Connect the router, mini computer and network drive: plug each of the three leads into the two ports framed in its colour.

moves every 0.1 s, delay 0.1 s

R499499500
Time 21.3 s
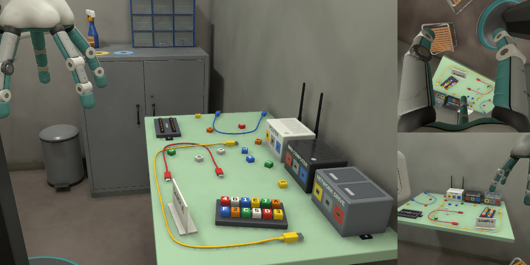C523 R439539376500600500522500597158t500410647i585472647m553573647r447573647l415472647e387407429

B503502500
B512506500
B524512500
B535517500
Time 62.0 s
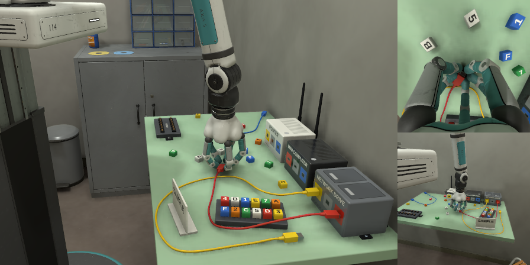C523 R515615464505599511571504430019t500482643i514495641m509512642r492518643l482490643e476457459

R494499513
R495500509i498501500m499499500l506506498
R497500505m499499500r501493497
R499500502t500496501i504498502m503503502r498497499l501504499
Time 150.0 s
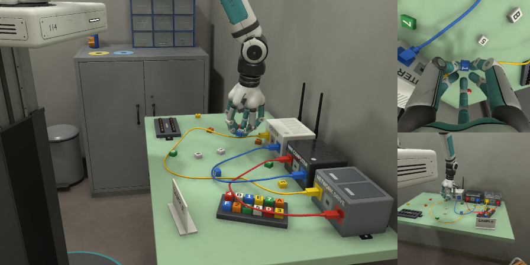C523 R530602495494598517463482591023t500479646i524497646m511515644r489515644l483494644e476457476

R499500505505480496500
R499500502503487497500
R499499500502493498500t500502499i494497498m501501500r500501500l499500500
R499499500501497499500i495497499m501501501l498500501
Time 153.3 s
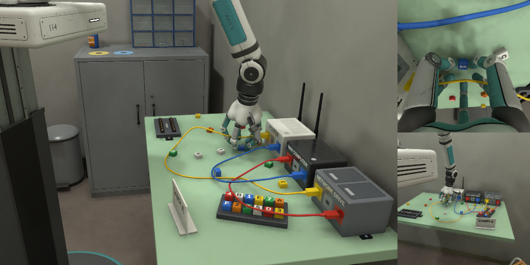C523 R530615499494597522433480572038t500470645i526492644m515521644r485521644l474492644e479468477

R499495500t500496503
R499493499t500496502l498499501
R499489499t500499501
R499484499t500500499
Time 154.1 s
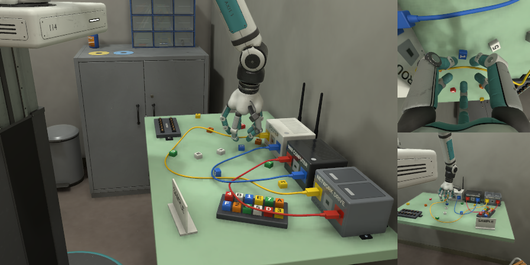C523 R530606499494597522433480572050t500467646i531490646m519526646r481527646l468490647e477461476

R499488499
R499491500
hold
hold
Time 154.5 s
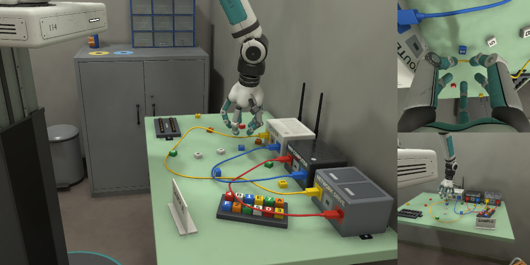C523 R530601499494597522433480572050t500467646i531490646m519526646r481527646l468490647e476457476

hold
hold
R496498493500503500500
R494498487500505500500
R491497477499509499500
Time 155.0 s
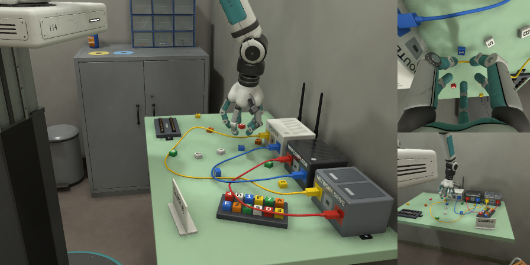C523 R529601497494597522435480573050t500467646i531490646m519526646r481527646l468490647e475456476

R487497469499513499500
R483497462499516499500
R482497456498518499500
R481496453497519499500
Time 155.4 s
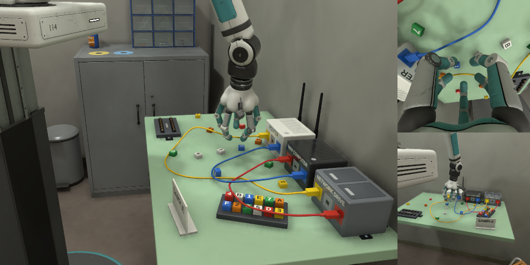C523 R524600483500598521451482585050t500467646i531490646m519526646r481527646l468490647e474451469

R480497453497520498500
R481499456496519498500
R483502461496518498500
R487508471496515498500
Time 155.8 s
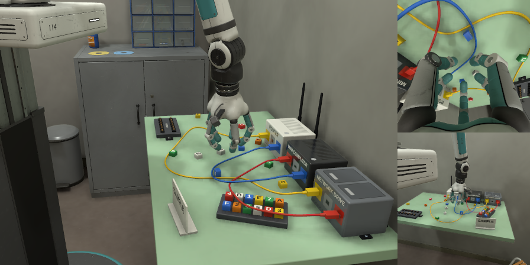C523 R517600463508599515478487597050t500467646i531490646m519526646r481527646l468490647e471445458

R491514480495513498500
R494516488496510498500
R496514493497507498500
R497510497497504499500
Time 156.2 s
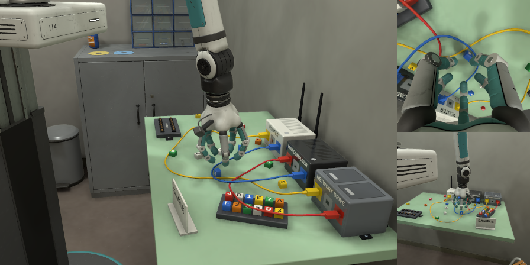C523 R514606455513599508495493600050t500467646i531490646m519526646r481527646l468490647e472447454

R498506499
R499503500
R499501499500500499500
hold
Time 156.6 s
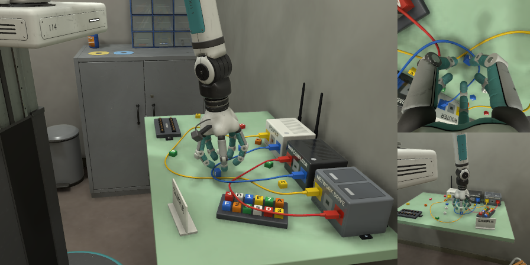C523 R514608455514599505497495600050t500467646i531490646m519526646r481527646l468490647e473450455

hold
hold
R498504500499501501500
R498508499
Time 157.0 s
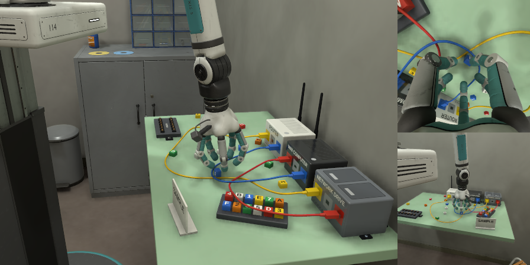C523 R514609455514599505498495600050t500467646i531490646m519526646r481527646l468490647e473450455

R498510499
R499508499
R499506500
R500503500
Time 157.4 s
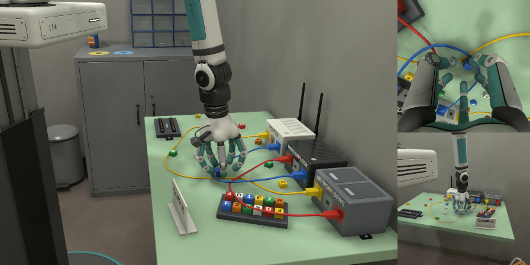C523 R514613455513599504498496600050t500467646i531490646m519526646r481527646l468490647e475453455

R501500500
R502499500
R503497501
R503496501
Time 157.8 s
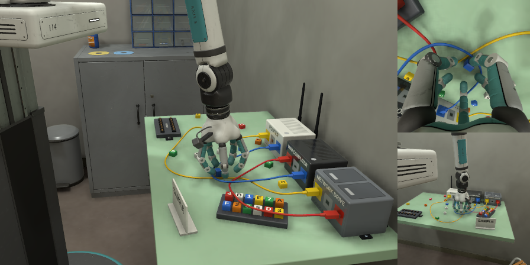C523 R515613455513599504498496600050t500467646i531490646m519526646r481527646l468490647e475454455

R504496501
R505496501
R506497502
R505498502
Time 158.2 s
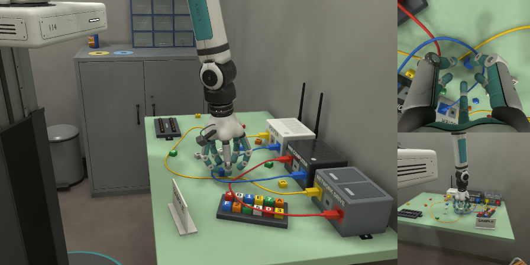C523 R517612456513599504498496600050t500467646i531490646m519526646r481527646l468490647e475454456

R503497501
R502495500
R501493499
R499492499
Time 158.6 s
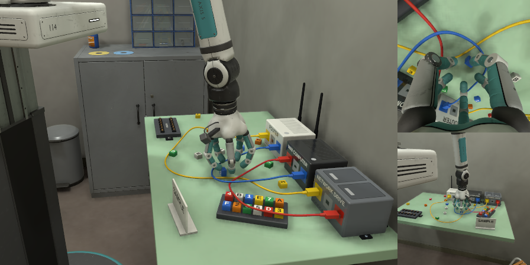C523 R519611456513599504498496600050t500467646i531490646m519526646r481527646l468490647e475453457

R498494499
hold
hold
R496500498500499501500t500501500i499501500m499499500r501499500l502501499
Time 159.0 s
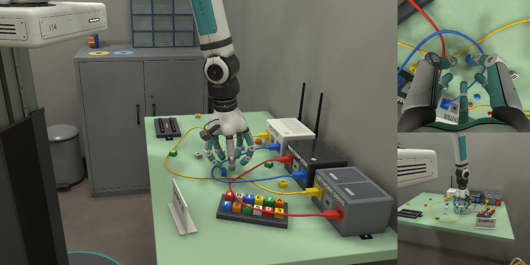C523 R519609456513599504498496600050t500467646i531490646m519526646r481527646l468490647e474452457

R492501497499498502500i498501500l503501499
R488501496498497503500t500505499i494502498m496494498r504494498l508503498
R485502495497497503500t500502500i499500500m499499500r501499500l501501500
R483502494497496503500t500502499i497501499m498497499r502497499l502501499
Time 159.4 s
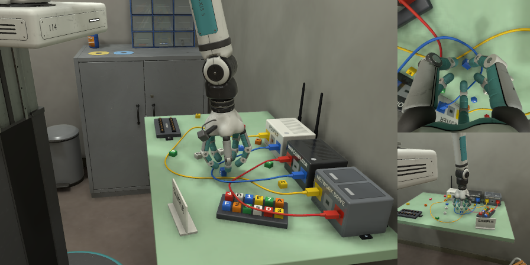C523 R515610455510599503495498600043t500470646i528491646m517523646r483524646l473491646e474452457

R483502494497496504500t500499501i501500501m501502501r499501501l498499501
R487501494497497503500
R491501496498498502500
R495503498
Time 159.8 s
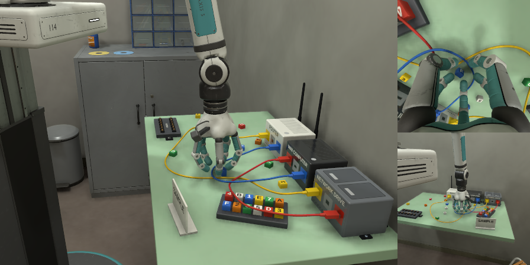C523 R509611453505600499490502599044t500469647i528491646m518524646r483524646l472491646e474451456

R497505499
R499507499
R499509499
R499507499
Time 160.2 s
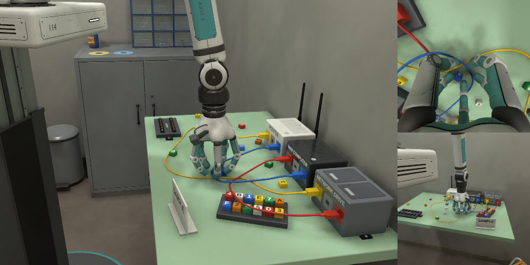C523 R508614452505600498490502599045t500469647i528491646m518525646r482524646l472491646e475453456

R499504500t500503499i499500500m499499500r501499500l501501500
Rt500506500i496501500m497496500r503496500l504502500
R501501501
Rt500505500m497496500r503496500l505501500
